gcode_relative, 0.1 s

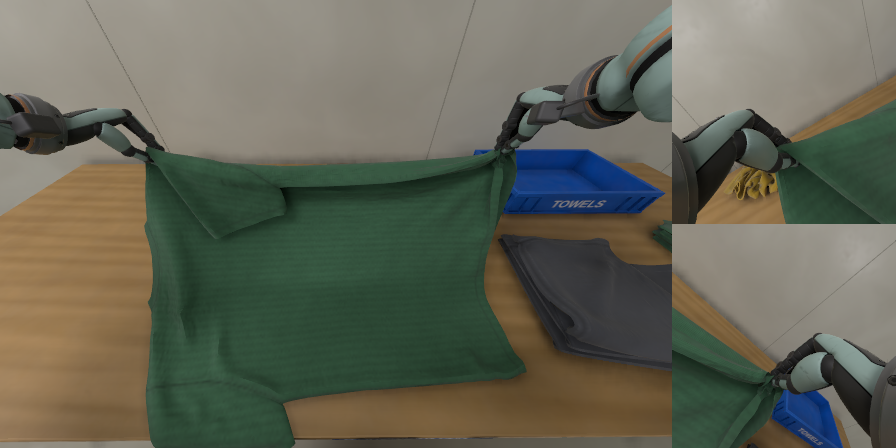R 577 -270 281, 30 -3 -95, 95 -10 31, 0, tips 11 35 104, 18 42 106, 2 42 104. L 585 301 258, 29 -38 -88, -95 0 -31, 0, tips 12 -29 106, 18 -41 105, 4 -39 106. Base. Head 0 28. Camera 231 1 442, 72 0 -70, 0 -100 0

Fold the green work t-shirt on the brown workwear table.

T1 G91 G1 X9.8 Y-0.3 Z-5.8 A-0.3 B-0.5 C0.5 S0.0
T2 G91 G1 X10.6 Y-0.2 Z-3.2 A0.3 B-0.6 C0.1 S0.0
